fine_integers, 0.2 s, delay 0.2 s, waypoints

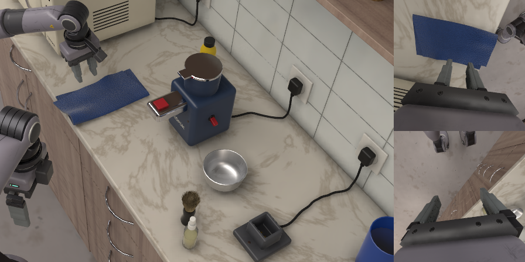R 341 7 290, 0 0 -100, 0 100 0, 94. L 264 543 99, 6 8 -100, -69 -72 -10, 34. Camera 694 -586 1277, -6 65 -76, 98 19 9
34146,713,29031,1,31414,-20,9400,26403,54341,9930,-28265,11335,-425,3448

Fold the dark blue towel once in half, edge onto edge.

34137,714,29066,3,31417,-22,9400,29180,56401,11236,-28909,11740,-77,3948
